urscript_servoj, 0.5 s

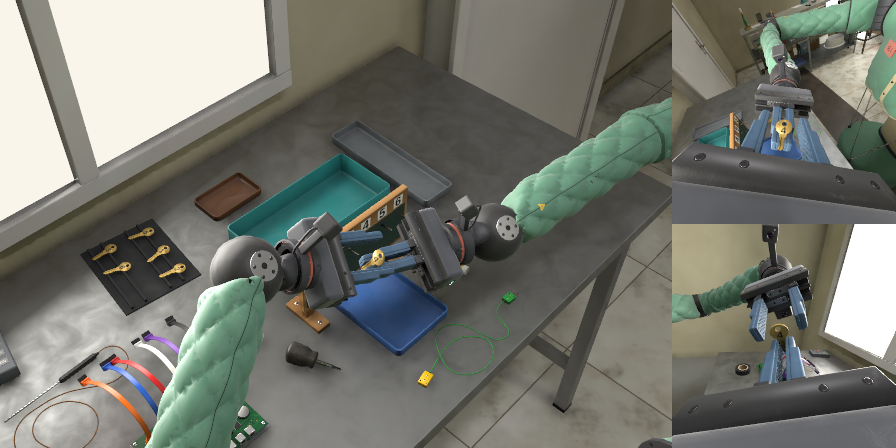R joints 94 19 -91 121 -36 -15 -74, 524 326 257, -2 99 13, 93 -3 38, 7. L joints 121 92 -100 130 151 -58 100, 512 323 290, 12 -91 -39, -89 8 -45, 40. Torso joints 489. Base. Camera -135 668 1093, 64 -28 -71, -41 -91 -1
servoj([1.6334, 0.3250, -1.5953, 2.1189, -0.6367, -0.2628, -1.2934]) # right
rq_move(239) # right
servoj([2.1161, 1.6013, -1.7456, 2.2605, 2.6295, -1.0063, 1.7444]) # left
rq_move(163) # left
set_torso([0.489])
set_base([0.000, 0.000, 0.0000])

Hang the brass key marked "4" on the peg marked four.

servoj([1.6532, 0.3695, -1.6280, 2.1627, -0.6083, -0.3128, -1.2964]) # right
rq_move(255) # right
servoj([2.1256, 1.6260, -1.7152, 2.2372, 2.6462, -1.0635, 1.7526]) # left
